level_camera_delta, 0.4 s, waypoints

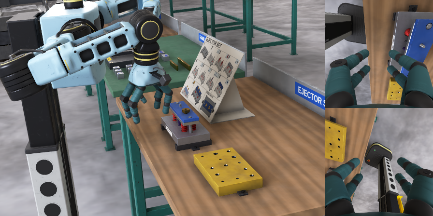R -72 403 1108, -8 99 12, -81 0 -58, 70, tips 19 -44 131, 19 43 131, -19 43 131, -19 -43 131. L -88 534 1610, 2 100 -8, 97 0 26, 36, tips 19 26 131, 19 -26 131, -19 -26 131, -19 26 131. Base. Camera 1521, -3 34 94, 100 8 0

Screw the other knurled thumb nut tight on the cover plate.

R500500500500500500501t500500500i500500500m500500500r500499500 L535534646500500500501t500500500i500500500m500500500r500500500 B500500500
